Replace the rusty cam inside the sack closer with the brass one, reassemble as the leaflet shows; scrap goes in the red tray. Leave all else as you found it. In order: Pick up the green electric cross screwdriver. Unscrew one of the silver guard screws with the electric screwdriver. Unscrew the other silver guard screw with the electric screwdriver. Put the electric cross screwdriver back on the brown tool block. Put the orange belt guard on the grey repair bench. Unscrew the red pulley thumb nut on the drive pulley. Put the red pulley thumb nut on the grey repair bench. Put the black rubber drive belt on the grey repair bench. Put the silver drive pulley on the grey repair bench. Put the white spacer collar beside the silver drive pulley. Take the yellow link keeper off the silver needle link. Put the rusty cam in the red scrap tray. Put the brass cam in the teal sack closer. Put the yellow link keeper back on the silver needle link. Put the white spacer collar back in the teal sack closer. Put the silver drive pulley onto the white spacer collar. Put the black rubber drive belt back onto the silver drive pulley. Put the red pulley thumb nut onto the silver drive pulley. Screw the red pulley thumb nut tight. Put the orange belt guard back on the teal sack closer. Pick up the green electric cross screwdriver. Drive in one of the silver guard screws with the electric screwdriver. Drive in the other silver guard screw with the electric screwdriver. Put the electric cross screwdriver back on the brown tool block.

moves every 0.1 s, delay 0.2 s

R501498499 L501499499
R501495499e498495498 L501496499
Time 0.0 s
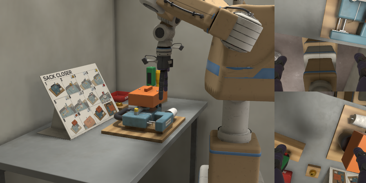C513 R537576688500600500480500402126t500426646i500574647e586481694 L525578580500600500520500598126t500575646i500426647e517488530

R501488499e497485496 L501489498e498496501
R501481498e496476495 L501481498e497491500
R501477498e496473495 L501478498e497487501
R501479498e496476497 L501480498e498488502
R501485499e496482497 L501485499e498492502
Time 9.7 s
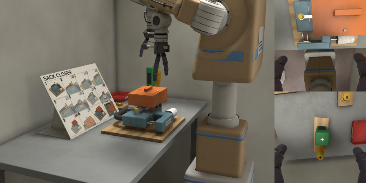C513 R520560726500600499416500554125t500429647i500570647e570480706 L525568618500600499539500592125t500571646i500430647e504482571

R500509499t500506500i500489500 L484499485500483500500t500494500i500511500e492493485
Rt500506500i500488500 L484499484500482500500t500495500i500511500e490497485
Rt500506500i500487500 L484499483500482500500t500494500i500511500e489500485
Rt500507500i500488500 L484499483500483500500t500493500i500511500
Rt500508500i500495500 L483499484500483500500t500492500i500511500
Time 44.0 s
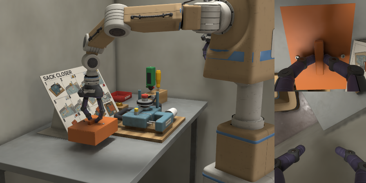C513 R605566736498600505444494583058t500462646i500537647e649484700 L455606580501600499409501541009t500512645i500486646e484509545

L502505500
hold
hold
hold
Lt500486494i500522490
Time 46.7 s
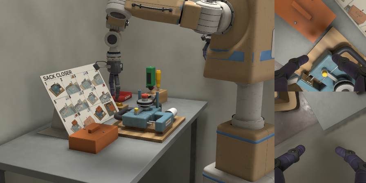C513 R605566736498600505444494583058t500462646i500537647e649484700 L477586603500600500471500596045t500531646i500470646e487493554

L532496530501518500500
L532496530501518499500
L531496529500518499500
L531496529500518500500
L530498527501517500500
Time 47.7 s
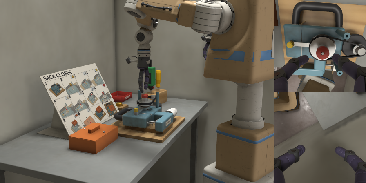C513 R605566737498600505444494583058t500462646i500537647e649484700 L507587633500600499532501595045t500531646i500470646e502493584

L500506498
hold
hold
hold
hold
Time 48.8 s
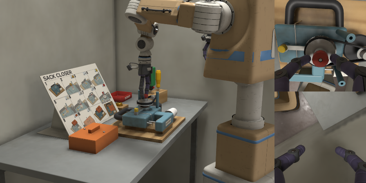C513 R605566737498600505444494583058t500462646i500537647e649484700 L508594633500600500533500594036t500527646i500474646e502498585

Lt500496500i500505500
L500499498500497500500t500494498i500510497
L500499498500482500500t500481492i500529486
L500499498500465500500t500469484i500544472
L500498498500454500500t500467482i500546469
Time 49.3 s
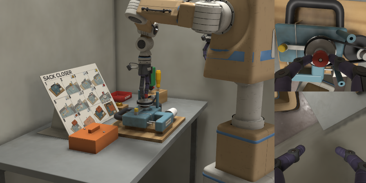C513 R605566737498600505444494583058t500462646i500537647e649484700 L508594633500600500528500596027t500522646i500479646e502498585

L500498498500448500500t500467482i500546470
L500498499500446500500e502504502
L500498499500445500500
L500498498500445500500e501500502
L500498498500446500500e502498502
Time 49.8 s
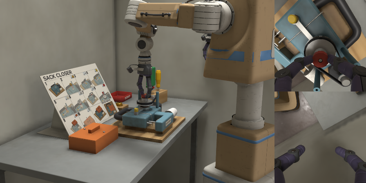C513 R605566737498600505444494583058t500462646i500537647e649484700 L508594633500600500442500582023t500520644i500481645e501502585

L500498498500446500500e501498502
L500497498500445500500e501498502
L500498499500445500500
L500498499500446501500e503502503
L499498498500446501500e501498503
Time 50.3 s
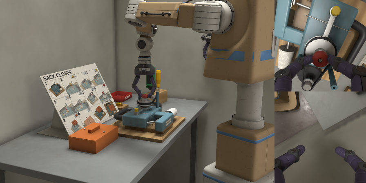C513 R605566737498600505444494583058t500462646i500537647e649484700 L508594633500600500400501504023t500520644i500481645e501501585

L499498498500446500500e500500502
L499498498500446500500e500501502
L499498498500446500500e500501502
L499498498500447500500e501500502
L499498498500446500500e501500502
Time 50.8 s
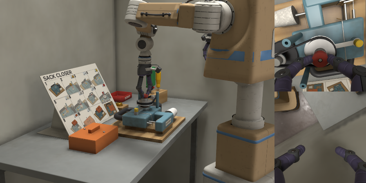C513 R605566737498600505444494583058t500462646i500537647e649484700 L508594633500600500452500412023t500520644i500481645e501502585

L499498498500446500500e501499502
L499498498500447500500
L499498498500450500500
L499498497500458500500
L499498497500474500500
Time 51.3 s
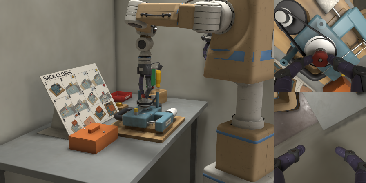C513 R605566737498600505444494583058t500462646i500537647e649484700 L508594634500600500548500412023t500520644i500481645e501502584

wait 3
Lt500483493i500526488
Lt500501500i500501500
Lt500502500i500498500
L500498497499500500500t500502500i500497500
hold
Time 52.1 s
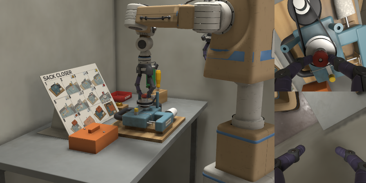C513 R605566737498600505444494583058t500462646i500537647e649484700 L508594634500600500573500432026t500522645i500480646e500505584

L501499498500503500500
L501499499501519500500
L500498499500536500500e503493505
L500498498500548500500
L500499498500553500500
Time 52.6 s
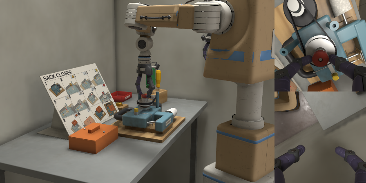C513 R605566737498600505444494583058t500462646i500537647e649484700 L508594633500600500565500424030t500523645i500478646e500504584

L500499498500554500500e503489504
L501498498500555500500t500499500
L501499498500555500500i500499500
L500499498500555500500e505488504
L500498498501555500500
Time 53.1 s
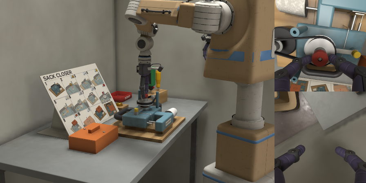C513 R605566737498600505444494583058t500462646i500537647e649484700 L508593633500600500475500403030t500524645i500477646e502499585

L501498498500556500500t500501500i500499500
L500499498500556500500t500502501e504498504
L500499498500556500500i500499501e501503502
L500499498500554500500
L500499498500555500500t500501500e502500502
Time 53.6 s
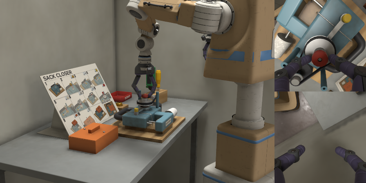C513 R605566737498600505444494583058t500462646i500537647e649484700 L508593633500600500402500482032t500524645i500476646e504493587

L501499498500555500500t500501500i500499500e501502501
L500499498500555500500e500505501
L500498499500555500500t500501500
L500499498500555500500e501502502
L500499498501554500500
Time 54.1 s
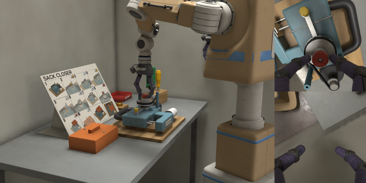C513 R605566737498600505444494583058t500462646i500537647e649484700 L508593633500600500434500575035t500526646i500474646e504494586

L500499498501555500500e501501501
L501498498500556500500e501502501
L501499498500555500500e501504502
L500498499500554500500e501502502
L500499498500555500500e501503502
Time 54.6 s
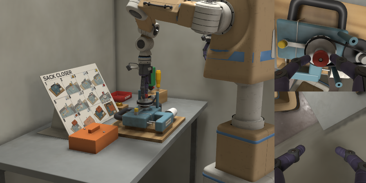C513 R605566737498600505444494583058t500462646i500537647e649484700 L508594633500600500522500598036t500526646i500474646e504493586

L500499498500554500500
L500499498500554500500e502499502
L500498499501551500500
L500499498500544500500
L500499498500526500500
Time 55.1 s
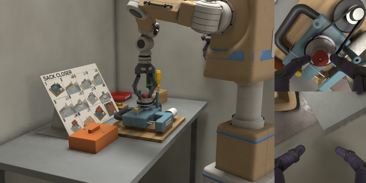C513 R605566737498600505444494583058t500462646i500537647e649484700 L508593633500600500597500524036t500526646i500474646e504493587

hold
L500499498500501500500
hold
Lt500496500i500505500
hold
Lt500496500
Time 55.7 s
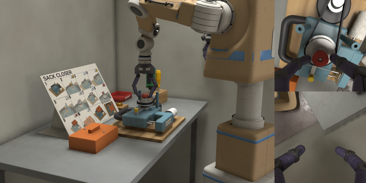C513 R605566737498600505444494583058t500462646i500537647e649484700 L508594633500600500600500492036t500526646i500474646e505491588

Lt500496500i500505500
L500499498501497500500t500501500i500505500
L500498498501482500500t500496499i500508498
L500499498500465500500t500490496i500515494
L500499498500454500500t500484494i500521490
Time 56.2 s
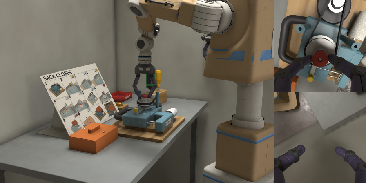C513 R605566737498600505444494583058t500462646i500537647e649484700 L508594633500600500600500494028t500523646i500479647e505491587

L501498498500449500500i500520491
L500498498500447500500t500484495i500521492
L500498499500445500500
L500498499500446500500t500485495
L500498498500447500500
